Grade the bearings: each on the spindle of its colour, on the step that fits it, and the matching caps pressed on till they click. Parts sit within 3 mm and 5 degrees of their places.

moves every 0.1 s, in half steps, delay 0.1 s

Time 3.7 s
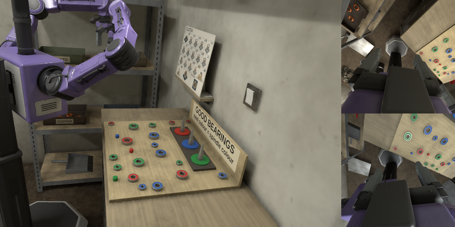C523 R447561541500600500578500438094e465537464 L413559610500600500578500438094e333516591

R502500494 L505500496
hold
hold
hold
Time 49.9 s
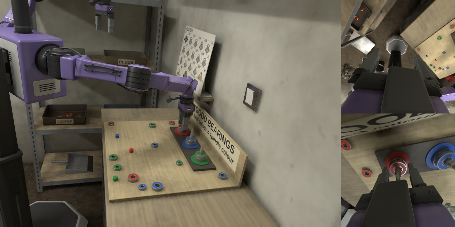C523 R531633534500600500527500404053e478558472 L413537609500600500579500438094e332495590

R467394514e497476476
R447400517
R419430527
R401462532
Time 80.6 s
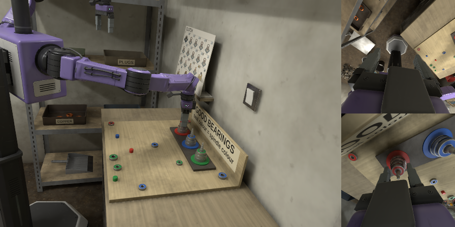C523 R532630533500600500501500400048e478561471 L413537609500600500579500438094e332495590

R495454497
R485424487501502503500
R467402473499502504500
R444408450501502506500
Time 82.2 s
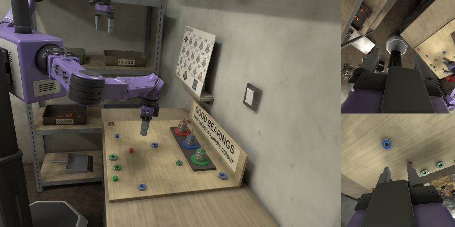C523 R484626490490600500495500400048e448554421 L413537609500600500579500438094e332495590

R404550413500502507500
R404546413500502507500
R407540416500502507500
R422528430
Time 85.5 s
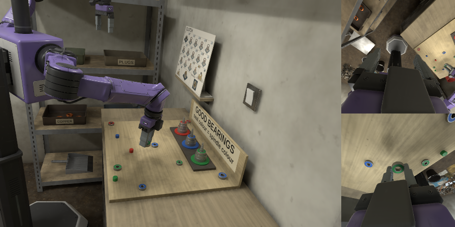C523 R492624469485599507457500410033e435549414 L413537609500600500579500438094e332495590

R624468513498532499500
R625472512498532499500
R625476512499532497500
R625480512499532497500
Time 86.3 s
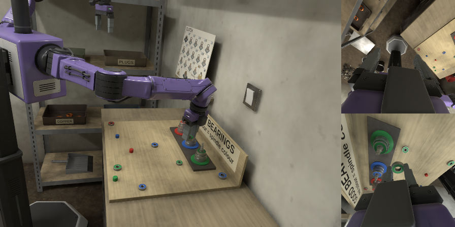C523 R536616474488599512427500432033e462554434 L413537609500600500579500438094e332495590

R573506506498522496500
R539506502498512496500
R517502500
hold
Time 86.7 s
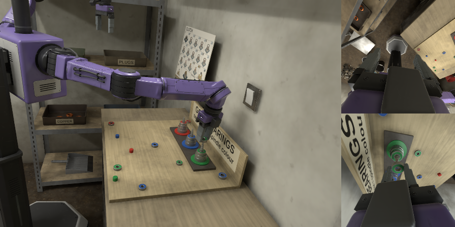C523 R548617475490599513419500441033e471557448 L413537609500600500579500438094e332495590

hold
hold
R499514497
R498526499
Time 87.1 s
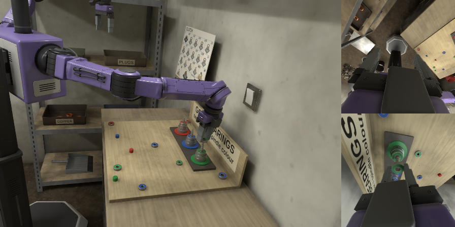C523 R548617475491599513419500441033e471557448 L413537609500600500579500438094e332495590

R498544499
R500550500
R500546500
R500536500500504500500
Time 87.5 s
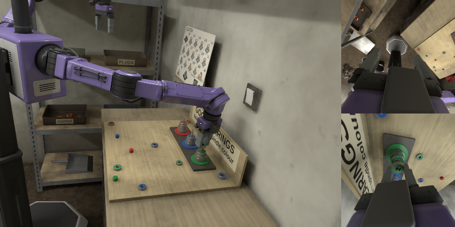C523 R548624474491599513419500441033e472558449 L413537609500600500579500438094e332495590

R500522500500516500500
R500514500500532500500
R500508500500544500500
R500506500500548500500
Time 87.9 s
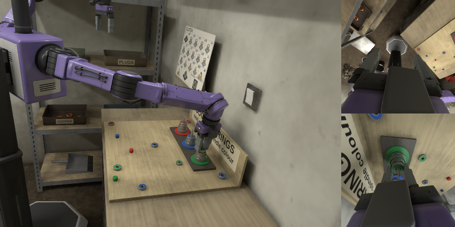C523 R548628475492599514413500451033e472559450 L413537609500600500579500438094e332495590

R503506499500548500500
R503506499500546500500
R501506498499534502500
hold
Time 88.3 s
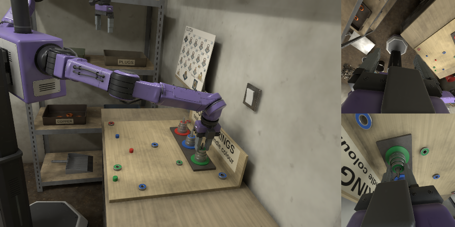C523 R548629475497599515403500477033e471558447 L413537609500600500579500438094e332495590

hold
hold
R500502500500500500514
hold
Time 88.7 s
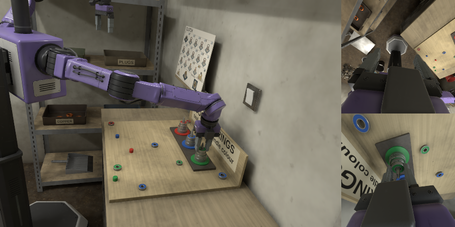C523 R548629475497599515402500481033e470558446 L413537609500600500579500438094e332495590

hold
hold
R498498499498498499500
R498494499497492498500
R499490497494484498500
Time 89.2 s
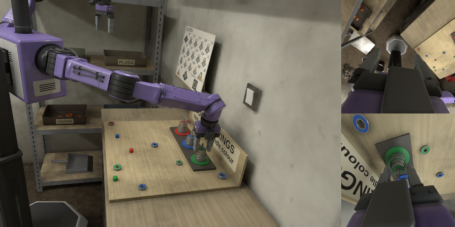C523 R548629475497599515402500481047e470558446 L413537609500600500579500438094e332495590

R502484494491472499500
R506480492488464497500
R509480487485458494500
R514482483486458493500
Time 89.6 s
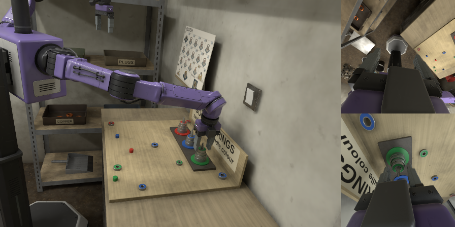C523 R549627474496599510405500468047e471558447 L413537609500600500579500438094e332495590

R520490475486458493500
R527498467487458491500
R530510462487458491500
R533516462488458489500
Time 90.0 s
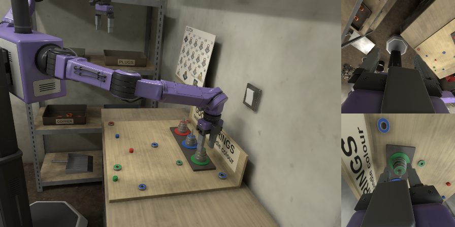C523 R552625470500600501417500445047e472558449 L413537609500600500579500438094e332495590

R533522462486456488500
R535522463487456487500
R535524463489456488500
R533526465490458486500
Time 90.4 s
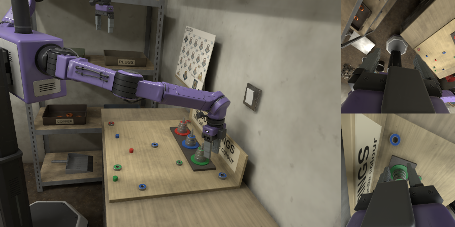C523 R558628463507600494434500425047e473559451 L413537609500600500579500438094e332495590

R533526465490458486500
R533526465491458484500
R533522469494458484500
R531520472494458484500
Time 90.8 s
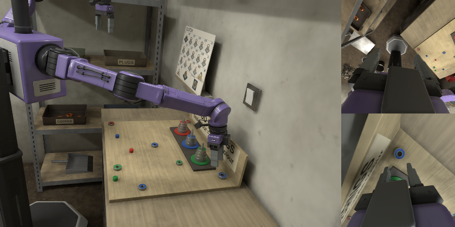C523 R564633457516598491456500410047e473561453 L413537609500600500579500438094e332495590

R527516477496456485500
R523512480496458485500
R517508485497464486500
R511504491498472489500
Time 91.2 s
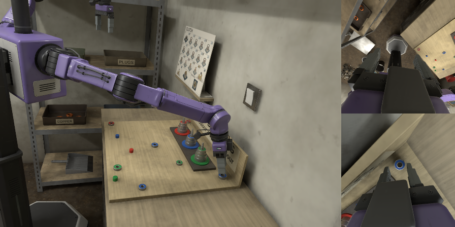C523 R569636452527596494480500402047e473562452 L413537609500600500579500438094e332495590

R506500494500484493500
hold
R500500500
hold
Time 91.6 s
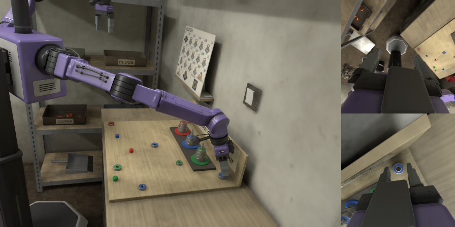C523 R570637451533594498493500400047e472562450 L413537609500600500579500438094e332495590

hold
R500516500
R500530500
R499536502
R499528502
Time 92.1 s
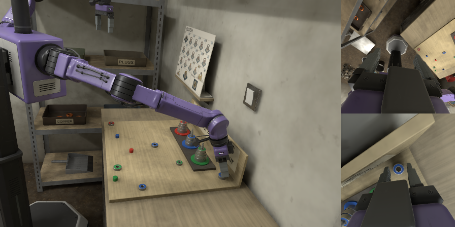C523 R570639451533594498492500400047e472563451 L413537609500600500579500438094e332495590

R500516500
hold
hold
R498498499500500500476
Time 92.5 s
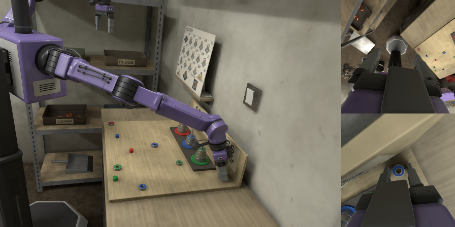C523 R570643451533594498493500400047e473564453 L413537609500600500579500438094e332495590

hold
hold
hold
R499496502
R496482502500496500500
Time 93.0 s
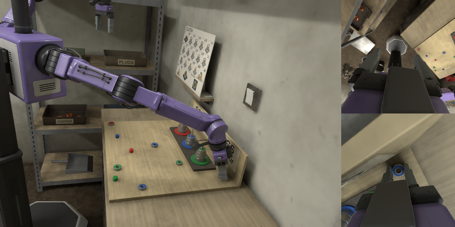C523 R570643451533594498493500400034e473564453 L413537609500600500579500438094e332495590

R488462507500490500500
R478434519500484500500
R468412534500480500500
R460402552500476500500
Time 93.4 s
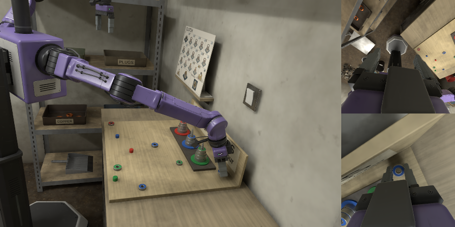C523 R569638452533594499497500400034e471561447 L413537609500600500579500438094e332495590

R455402566500474500500
R452414581500474500500e472474459 Le500498500
R450428592502476501500
R446446601501476503500
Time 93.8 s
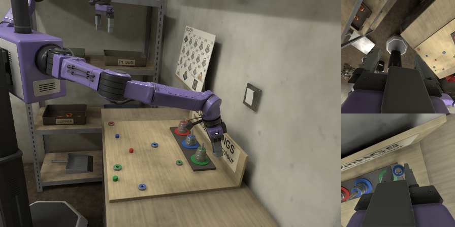C523 R562621463533594504512500401034e464555437 L413537609500600500579500438094e332495590

R443460609501474503500
R443476613499474502500
R443492616500474500500
R444506614500476500500
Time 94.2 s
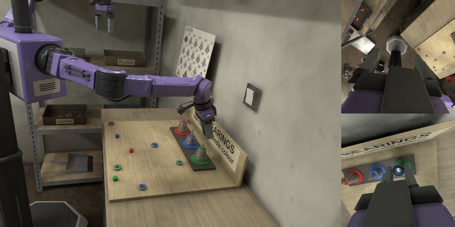C523 R552613480532594508526500404034e462553434 L413537609500600500579500438094e332494590

R448516610502476501500
R457520589502480501500
R468518565502484501500
R482512534500490500500
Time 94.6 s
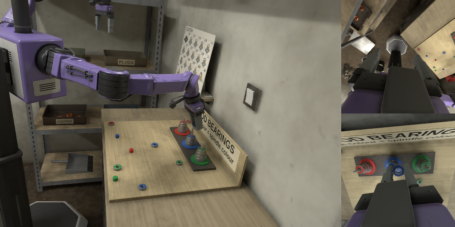C523 R543615500530594513540500408034e464554437 L413537609500600500579500438094e332494590

hold
hold
hold
hold
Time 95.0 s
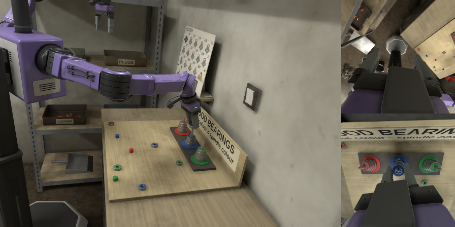C523 R541617504529594514544500410034e465555438 L413537609500600500579500438094e332494590

R500512500
R500526500
R499542502
R500548500
R500544500
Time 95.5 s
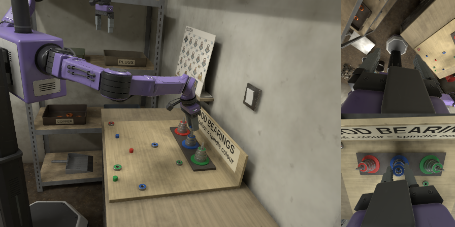C523 R541620504529595514544500410034e465555438 L413537609500600500579500438094e332494590

R500536500500504500500
R500522500500516500500
R500514500500532500500
R498510499500542500500
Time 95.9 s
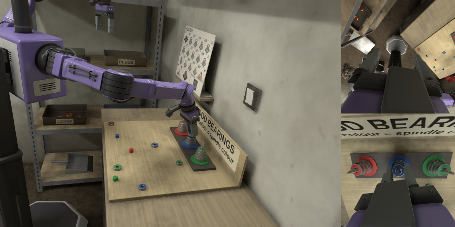C523 R541627504530595513541500409034e466556440 L413537609500600500579500438094e332494590

R499512497500548500500
R499512497499548502500
R501510498501546503500
R500508500501532503500
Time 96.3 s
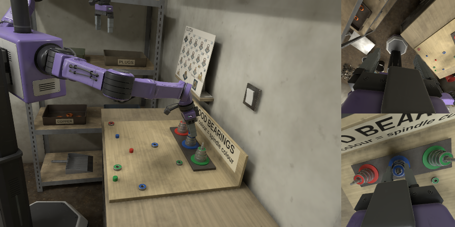C523 R541628504533594505516500401034e467556441 L413537609500600500579500438094e332494590

R498500499500518500500
R498500499
hold
hold
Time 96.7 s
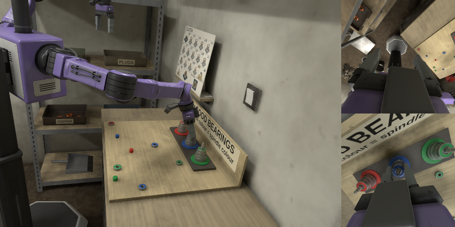C523 R541629504533594500502500400034e468557443 L413537609500600500579500438094e332494590

R498500499500500500513
hold
hold
hold
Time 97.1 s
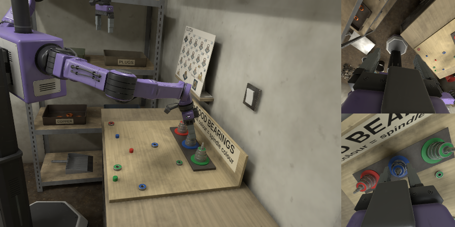C523 R541629504533594500502500400047e468557443 L413537609500600500579500438094e332494590

R497498501
R483494500501498503500
R462488503499496504497
R428482507500494507500
R400478512500494510500
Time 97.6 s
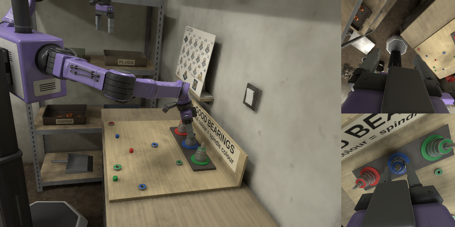C523 R537628504532595501503500400044e467556441 L413537609500600500579500438094e332494590

R381478519499492512500
R374484526499492512500
R373492535498492513500
R375498539498492513500e492490490
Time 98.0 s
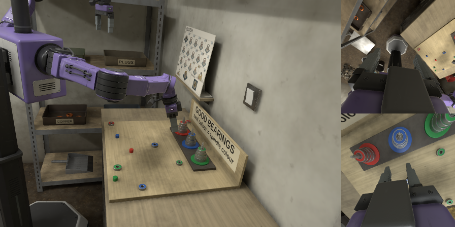C523 R517624507526597502508500400044e463554435 L413537609500600500579500438094e332494590

R377504543498492513500
R378508545499490512500
R377514550499490512500
R379514551498490511500
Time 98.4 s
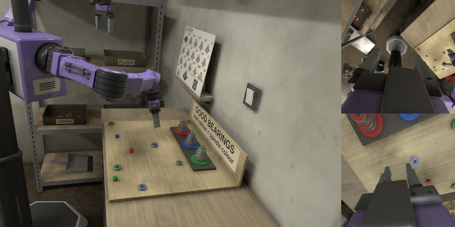C523 R496625515519598503513500401044e462553434 L413537609500600500579500438094e332493590

R380518552497492512500
R382520553497492512500
R384524554498492513500e532526553
R385526555499492512500e533532561
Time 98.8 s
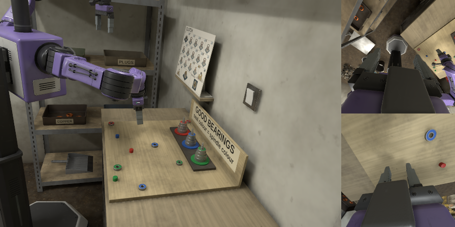C523 R475628524513599502518499402044e466555440 L413537609500600500579500438094e332493590

R385528555499492512500e532542570
R385530555498492511500
R387532554497490512500
R392534550498490511500
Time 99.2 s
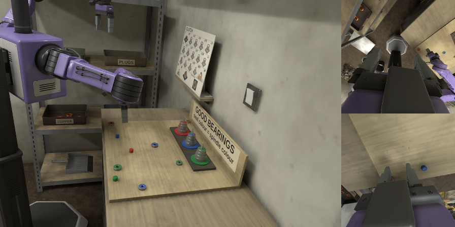C523 R455633533506600501523500403044e472562451 L413537609500600500579500438094e332494590

R411528539499492509500
R433522527500494507500
R464512514
hold
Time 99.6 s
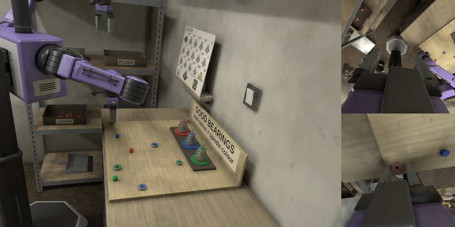C523 R440638540501600500527500404044e476568465 L413537610500600500579500438094e332494590

hold
hold
hold
R498516499
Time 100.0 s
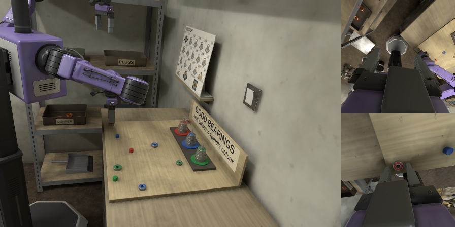C523 R439638540500600500528500404044e476569466 L413537609500600500579500438094e332494590

R498530499e497518498
R498536499
R500528500
R500516500
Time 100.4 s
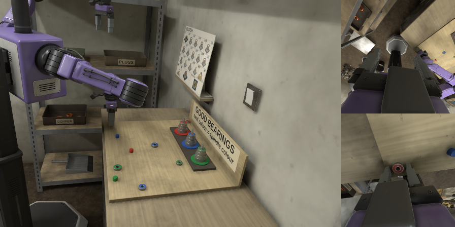C523 R439643540500600500528500404044e476571466 L413537609500600500579500438094e332494590

hold
hold
R499498502500500500476
hold
